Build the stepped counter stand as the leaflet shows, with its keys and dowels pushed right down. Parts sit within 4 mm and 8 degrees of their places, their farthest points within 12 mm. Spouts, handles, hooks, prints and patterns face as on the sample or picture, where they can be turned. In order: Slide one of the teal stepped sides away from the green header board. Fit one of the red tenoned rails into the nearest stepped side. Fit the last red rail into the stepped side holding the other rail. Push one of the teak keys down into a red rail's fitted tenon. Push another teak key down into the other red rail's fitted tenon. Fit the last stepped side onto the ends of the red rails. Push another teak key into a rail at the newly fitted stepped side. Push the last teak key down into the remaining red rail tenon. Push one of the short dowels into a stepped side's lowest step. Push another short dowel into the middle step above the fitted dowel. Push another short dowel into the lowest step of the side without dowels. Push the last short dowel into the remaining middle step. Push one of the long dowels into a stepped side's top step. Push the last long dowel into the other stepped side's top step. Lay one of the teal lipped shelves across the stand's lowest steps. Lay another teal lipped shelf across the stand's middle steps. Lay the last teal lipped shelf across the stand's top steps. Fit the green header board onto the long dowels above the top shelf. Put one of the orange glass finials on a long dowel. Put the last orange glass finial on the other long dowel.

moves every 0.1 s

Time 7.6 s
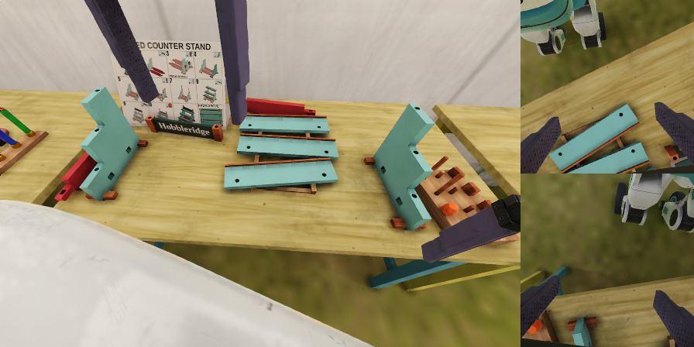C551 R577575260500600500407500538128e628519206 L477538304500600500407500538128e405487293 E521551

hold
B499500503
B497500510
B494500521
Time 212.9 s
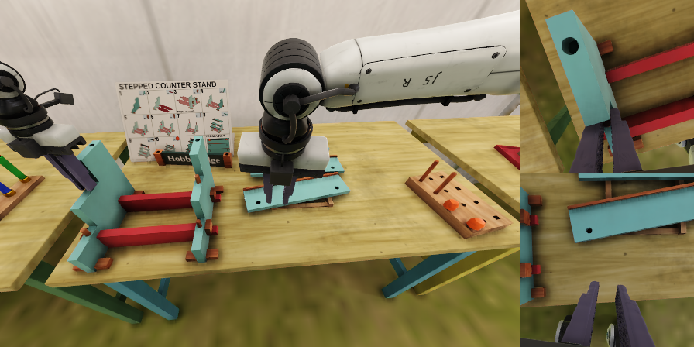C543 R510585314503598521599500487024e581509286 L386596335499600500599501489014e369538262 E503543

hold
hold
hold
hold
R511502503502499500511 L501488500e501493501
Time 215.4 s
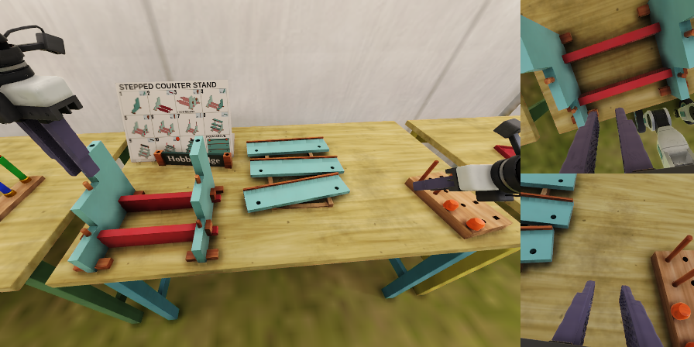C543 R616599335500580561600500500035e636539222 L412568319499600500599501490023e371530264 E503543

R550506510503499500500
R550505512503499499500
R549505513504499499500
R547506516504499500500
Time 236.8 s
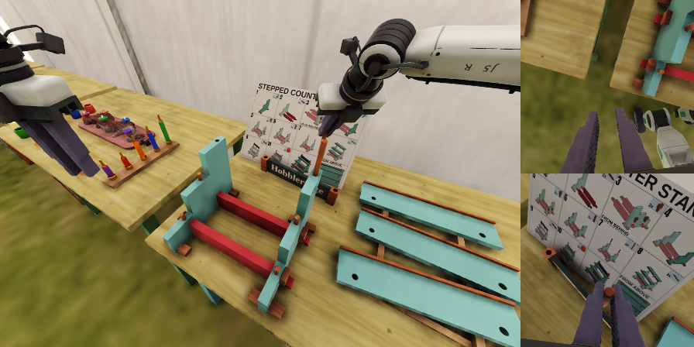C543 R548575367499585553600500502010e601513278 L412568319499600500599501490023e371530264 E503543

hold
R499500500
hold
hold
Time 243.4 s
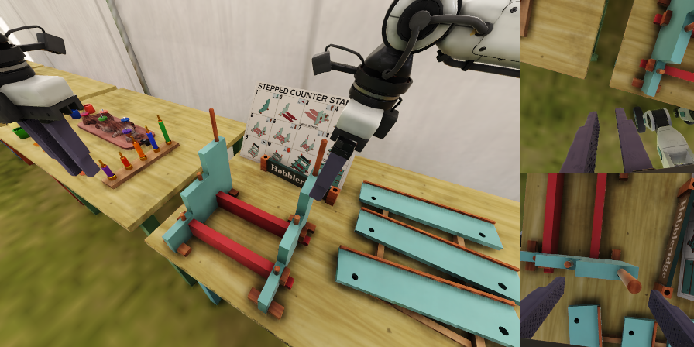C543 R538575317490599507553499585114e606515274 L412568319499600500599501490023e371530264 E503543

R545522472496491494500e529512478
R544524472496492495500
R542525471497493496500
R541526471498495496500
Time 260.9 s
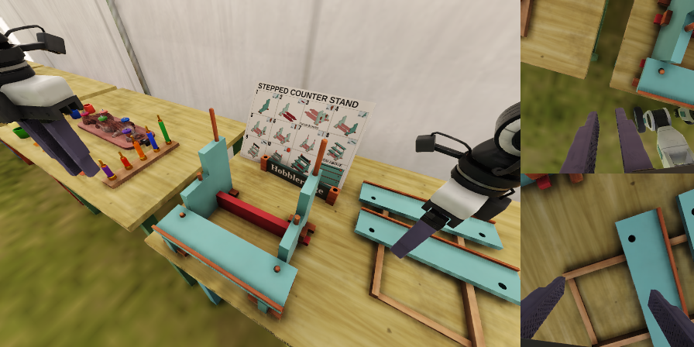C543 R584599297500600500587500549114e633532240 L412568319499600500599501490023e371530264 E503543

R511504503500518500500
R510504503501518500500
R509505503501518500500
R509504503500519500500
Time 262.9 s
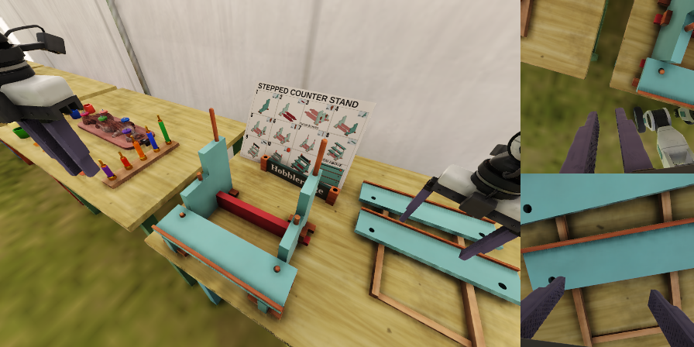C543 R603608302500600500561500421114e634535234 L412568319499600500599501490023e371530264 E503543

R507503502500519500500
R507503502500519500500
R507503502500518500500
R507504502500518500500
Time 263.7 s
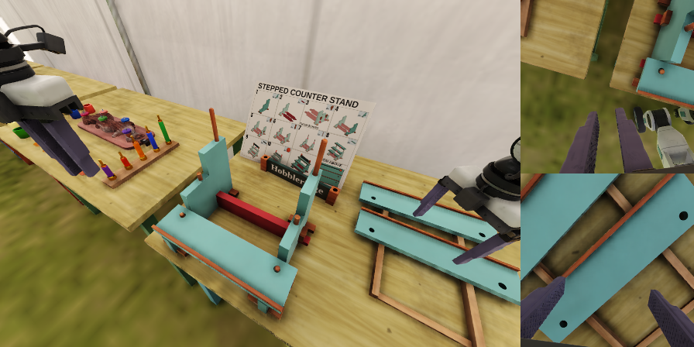C543 R609611304500600500508500400114e635536234 L412568319499600500599501490023e371530264 E503543

R506503501500518500500
R506503500500518500500
R507503501500518500500
R507503501501518500500
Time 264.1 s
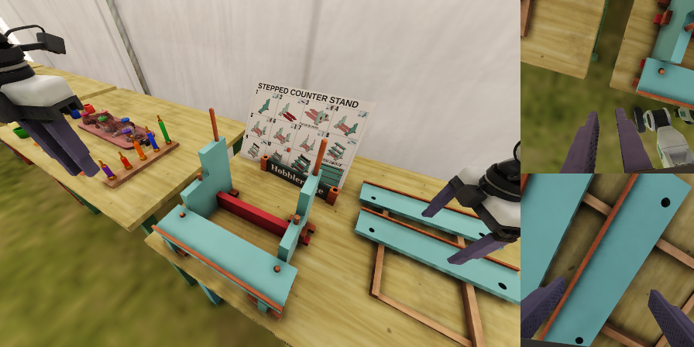C543 R612612304500600500480500402114e635537233 L412568319499600500599501490023e371530264 E503543

R506503501501519500500
R506503501500519500500
R506503501500517500500e499497501
R505502501500514500500
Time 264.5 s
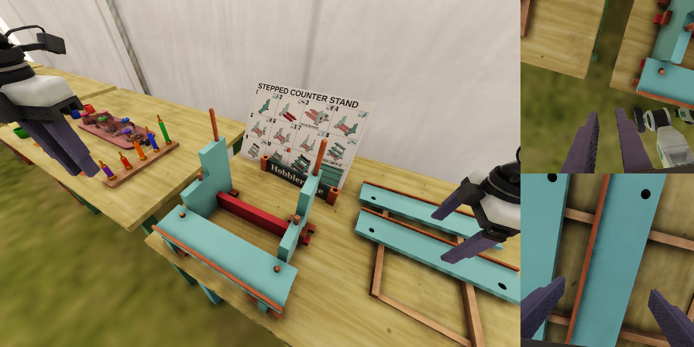C543 R615614305500600501454501411114e635537232 L412568319499600500599501490023e371530264 E503543

R503501501500510500500
R502501500500505500500
hold
hold
hold
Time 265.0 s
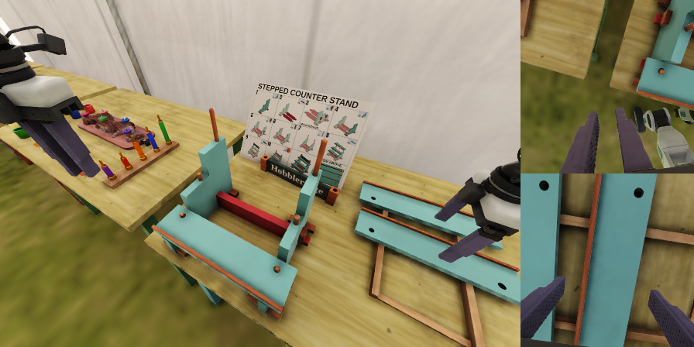C543 R616614305500600501448501414114e635537232 L412568319499600500599501490023e371530264 E503543

R499511498
R499523497
R500532498
R500534500
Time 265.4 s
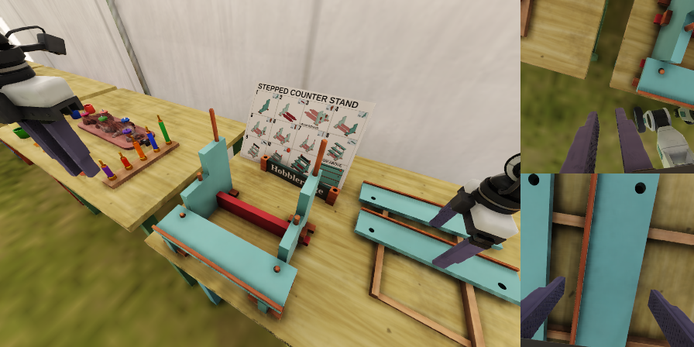C543 R615623304500600500448500414114e635538233 L412568319499600500599501490023e371530264 E503543

R501529500
R500520499
R500510500
hold
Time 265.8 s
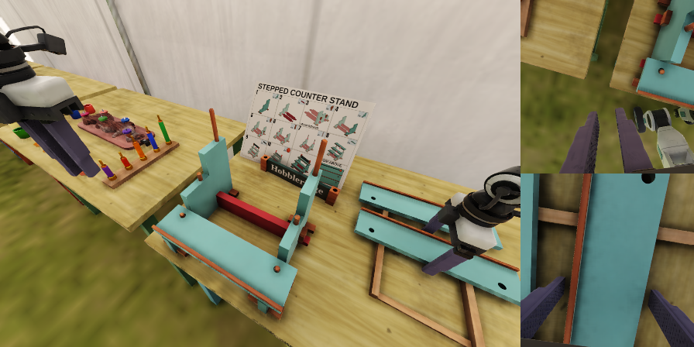C543 R616632304500600500448500414114e634540235 L412568319499600500599501490023e371530264 E503543

R500500500
R500500500500500500460
R500500500500500500460
R500500500500500500460
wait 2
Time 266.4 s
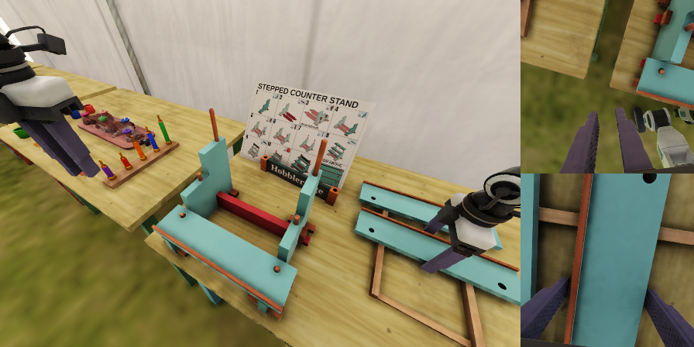C543 R616632304500600501448501414093e634540235 L412568319499600500599501490023e371530264 E503543

R500500500500500500460
R500499500500500500490
R500499500500500500490
R500499500500500500490
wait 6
R499499500
hold
hold
hold
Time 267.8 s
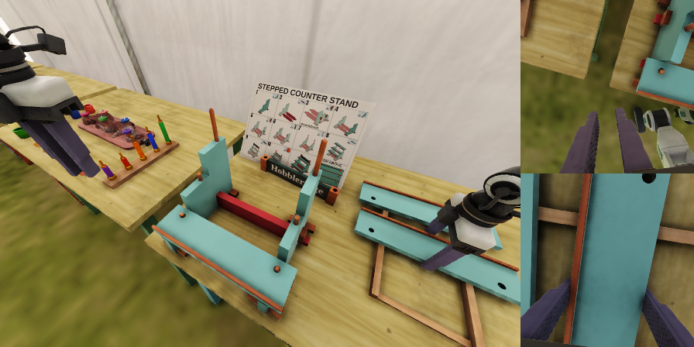C543 R615632304500600500448501414090e634540235 L412568319499600500599501490023e371530264 E503543

R500487500
R499475500
R496467501500495500500
R491463501500489500500
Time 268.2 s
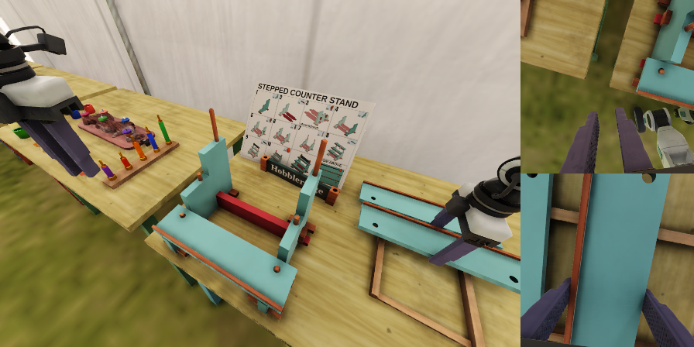C543 R614622304500600500453501412090e635539233 L412568319499600500599501490023e371530264 E503543

R485459502500485500500
R478457501500483500500e498488504
R472456501500482500500
R469457501500482500500
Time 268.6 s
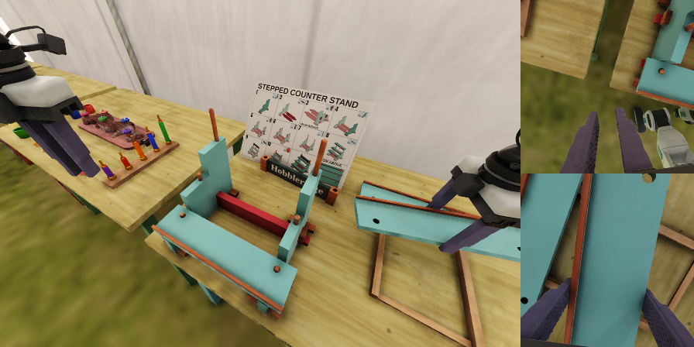C543 R604603305500600501478501402090e634534235 L412568319499600500599501490023e371530264 E503543

R467460501499482500500
R465461501500482500500
R464462501500482500500
R463464500500482500500
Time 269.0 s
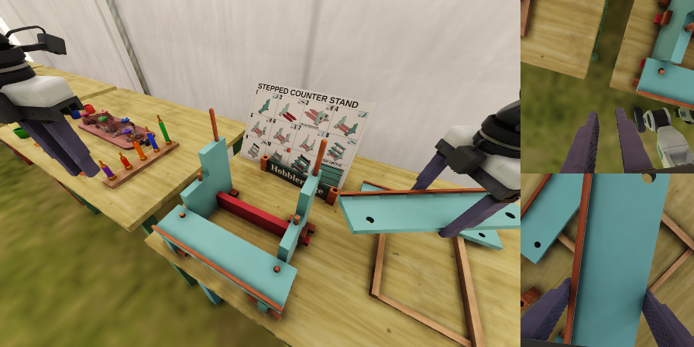C543 R589586305501600500506500400090e631528242 L412568319499600500599501490023e371530264 E503543

R463467501500482500500
R464469501500482500500e486480521
R464470501500482501500e485479520
R465471501500482501500e484482520
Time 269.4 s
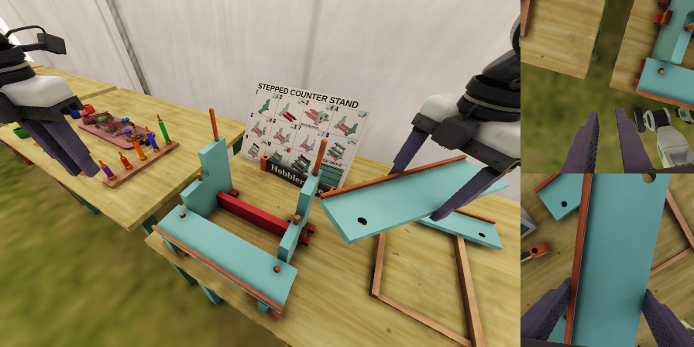C543 R573573306500600500534500406090e626520252 L412568319499600500599501490023e371530264 E503543

R465473501500482500500e482483521
R466475501500482500500e480483520
R467476502500482500500e480483518
R468477502500482500500
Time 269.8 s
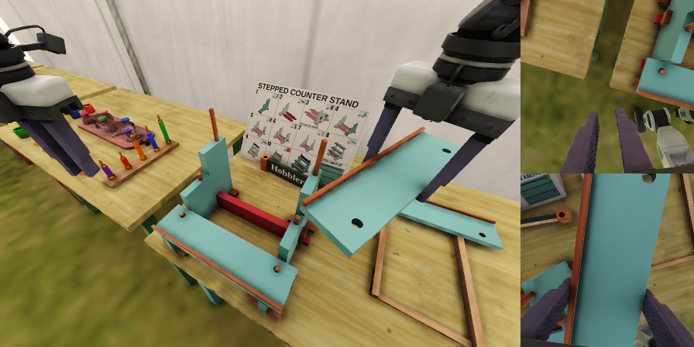C543 R558562307501600500559500419090e617512261 L412568319499600500599501490023e371530264 E503543

R468478502500482500500
R469480501500482501500
R470481502500482501500
R471482502501482500500
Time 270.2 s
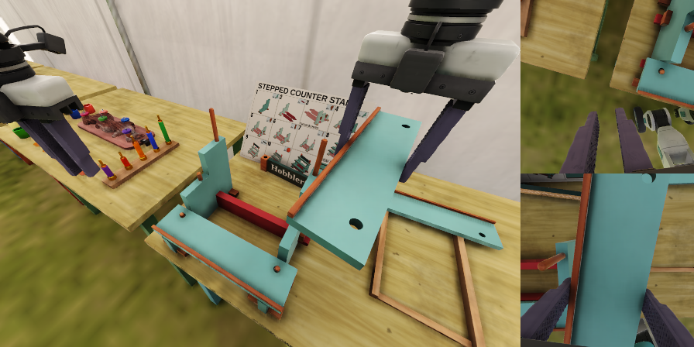C543 R544554308500600500579500439090e607507269 L412568319499600500599501490023e371530264 E503543

R471483502501483500500
R472484502500483500500
R473485502500482500500e476484506
R473487503500482501500e477482503
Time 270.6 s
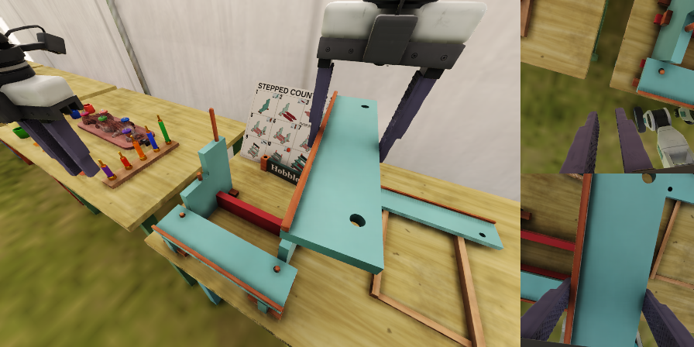C543 R532547309501600500593499463090e596502274 L412568319499600500599501490023e371530264 E503544

R474488503500482501500
R475489503500482500500
R475490503501482500500e477489504
R475491503501483500500e478488501
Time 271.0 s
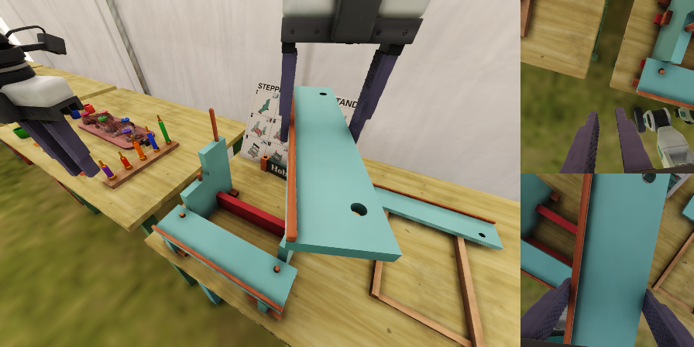C543 R521543310500600500600500490090e586497277 L412568319499600500599501490023e371530264 E503544

R477492502500483500500e478493503
R478494503500482500500
R478496504500482501500
R478497503500482501500
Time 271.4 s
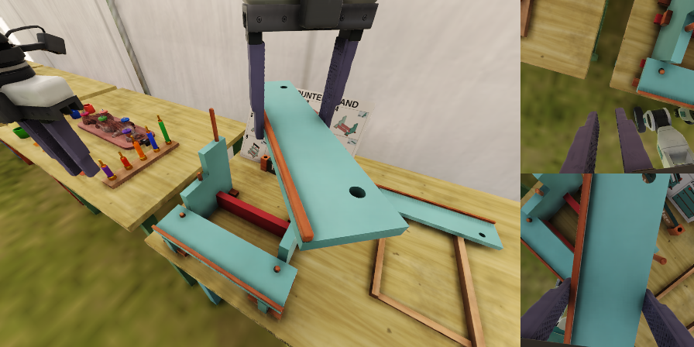C543 R511541312500600500598500518090e576496279 L412568319499600500599501490023e371530264 E503543

R478499503501482500500e480495501
R478501503501483500500e480493499
R479502503500483500500e481499502
R481505504500482500500e482504505
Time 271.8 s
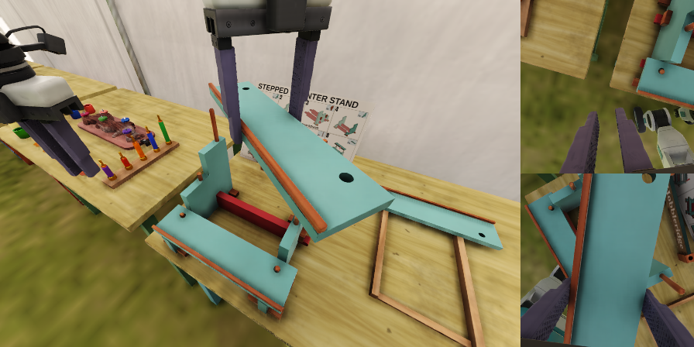C543 R502543314501600500590499544090e567495281 L412568319499600500599501490023e371530264 E503543

R481509504500482500500
R481512504500482500500
R482516504500482501500
R483521504500482501500
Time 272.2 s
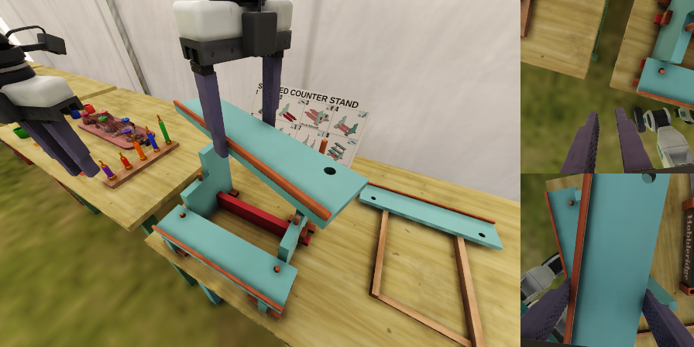C543 R494549316500600500574500568090e560499284 L412568319499600500599501490023e371530264 E503543

R484530503500483500500
R484538503500484500500
R487545503500486500500
R491549503500488500500
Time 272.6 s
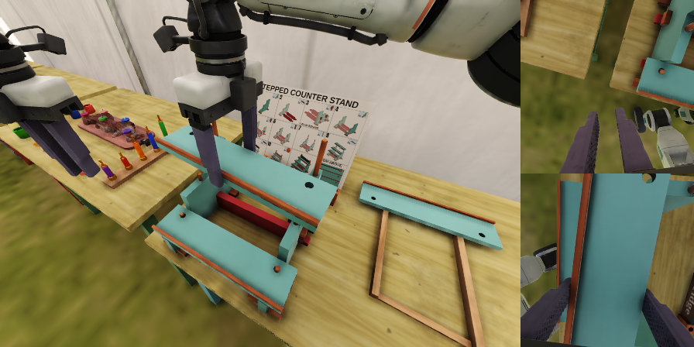C543 R488567317500600500555500583090e557507289 L412568319499600500599501490023e371530264 E503543

R495551502500492500500
R497548501500495500500
R498538500
R499526499500499500500
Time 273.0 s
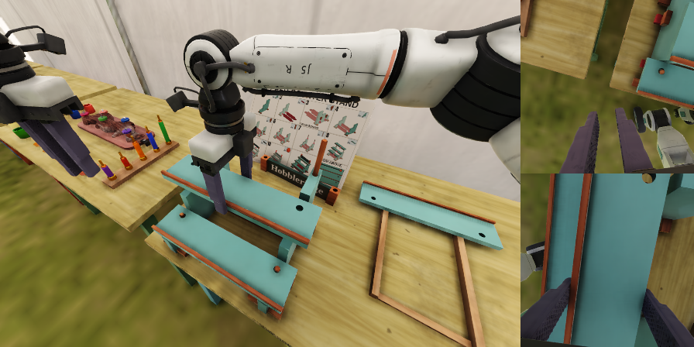C543 R486587318501600500550500587090e557517292 L412568319499600500599501490023e371530264 E503543

R500512499
hold
hold
R500498500
R500499501
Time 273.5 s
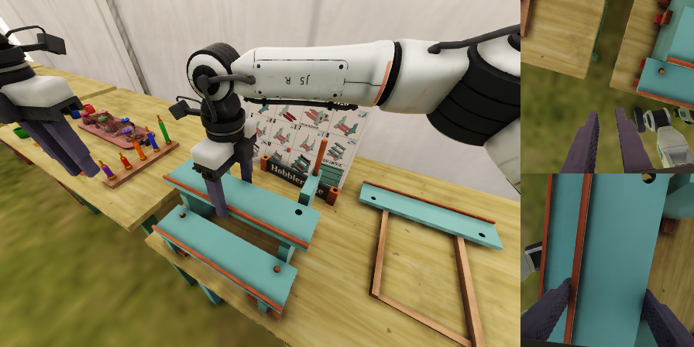C543 R486589318501600500549500587090e557519293 L412568319499600500599501490023e371530264 E503543

R501503504
R502508507500499500500
R501510505
R500509501
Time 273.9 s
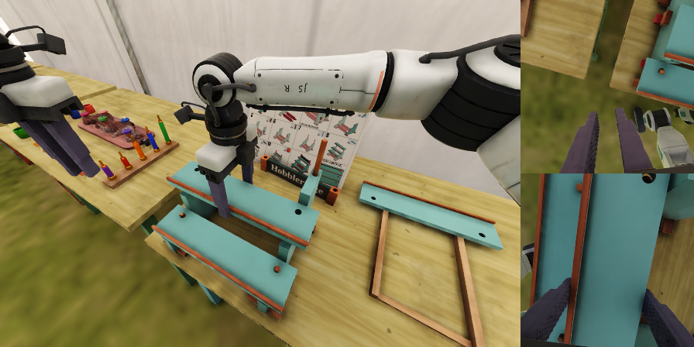C543 R487593320501600500549500587090e557521293 L412568319499600500599501490023e371530264 E503543

R500510500
R500511500
R501512500
R501511500
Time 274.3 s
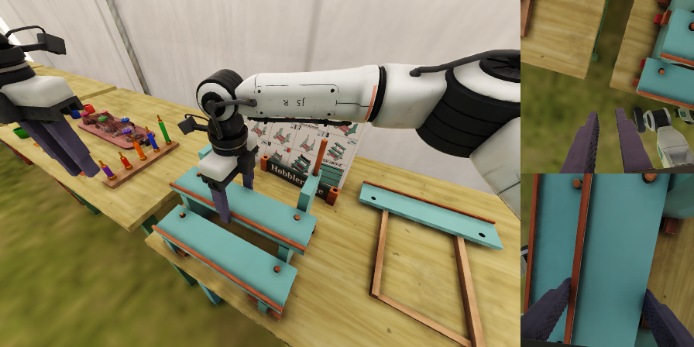C543 R487598320501600500549500587090e557524294 L412568319499600500599501490023e371530264 E503543

R500506500
hold
hold
R500500500
R500500500501500500519
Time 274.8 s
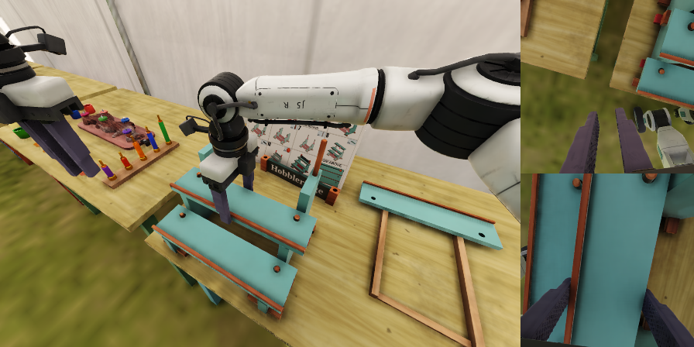C543 R487598320500600500549500587090e557524294 L412568319499600500599501490023e371530264 E503543

R500499500
hold
hold
hold
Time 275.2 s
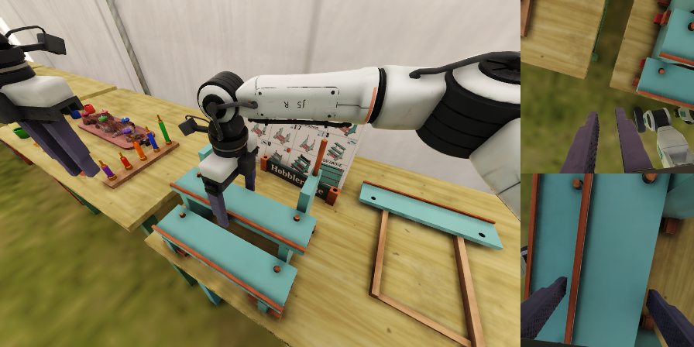C543 R487598320500600500549500587109e557524294 L412568319499600500599501490023e371530264 E503543

hold
hold
hold
R500501500
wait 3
